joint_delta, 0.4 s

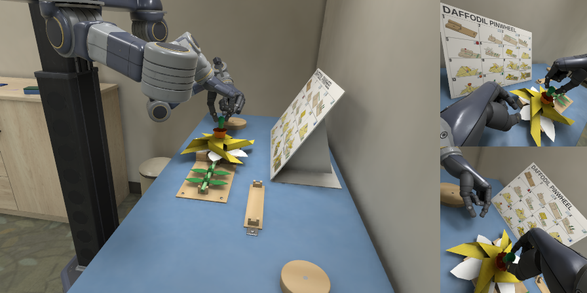R joints 24 79 -94 121 44 -81 74, 383 8 913, 0 0 -100, 90 43 -1, 7, tips 15 31 124, 15 64 125, 7 43 69, -10 41 61, -21 40 55. L joints 60 8 -31 108 67 -101 -3, 384 161 886, -21 -76 -61, -96 27 0, 1, tips 15 -35 125, 16 -58 125, 7 -44 74, -10 -40 66, -21 -39 59. Torso joints 539. Base. Camera 517 -838 1182, -14 91 -39, 99 17 3

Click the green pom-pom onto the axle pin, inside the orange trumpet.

R495493483508469495515493t500502500i501497499m500500500r500500500l500500500 L500500500500500500500501t500500500i500500500m500500500r500500500l500500500 B500500500
